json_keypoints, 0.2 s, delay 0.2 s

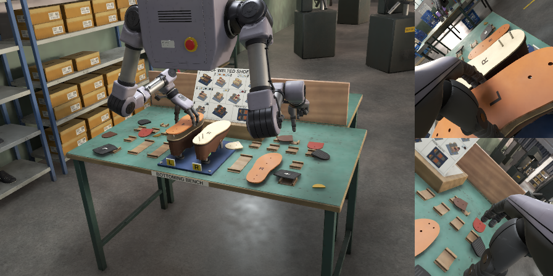R 306 -290 220, 16 0 -99, 97 18 16, 83, tips 15 -2 125, 25 96 126, 5 96 125, -11 40 66, -27 38 59. L 312 244 155, 6 -1 -100, -4 100 -1, 86, tips 15 5 125, 25 -94 126, 5 -98 126, -12 -43 55, -28 -40 51. Base. Camera -1195 -690 837, 80 44 -40, 45 -89 -7
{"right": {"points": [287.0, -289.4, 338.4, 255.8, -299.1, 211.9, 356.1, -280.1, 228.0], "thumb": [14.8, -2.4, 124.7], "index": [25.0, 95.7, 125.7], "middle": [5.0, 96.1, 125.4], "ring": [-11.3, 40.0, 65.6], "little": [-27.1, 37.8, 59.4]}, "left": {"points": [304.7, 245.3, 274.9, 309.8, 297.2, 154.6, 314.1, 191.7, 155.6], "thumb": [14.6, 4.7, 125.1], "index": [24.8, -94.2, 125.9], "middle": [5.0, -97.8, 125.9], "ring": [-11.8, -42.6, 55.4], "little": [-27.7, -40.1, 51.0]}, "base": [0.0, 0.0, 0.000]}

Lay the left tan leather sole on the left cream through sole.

{"right": {"points": [287.3, -289.1, 338.4, 256.3, -298.8, 211.9, 356.4, -280.0, 227.9], "thumb": [14.9, -2.2, 124.6], "index": [25.0, 95.5, 125.6], "middle": [5.0, 95.9, 125.4], "ring": [-11.5, 40.2, 65.3], "little": [-26.9, 37.8, 59.5]}, "left": {"points": [305.1, 244.3, 275.5, 310.6, 288.8, 155.3, 314.2, 198.2, 156.1], "thumb": [14.9, -9.1, 127.1], "index": [24.0, -86.6, 126.5], "middle": [4.0, -89.8, 124.9], "ring": [-11.6, -42.2, 55.8], "little": [-27.4, -39.7, 51.4]}}
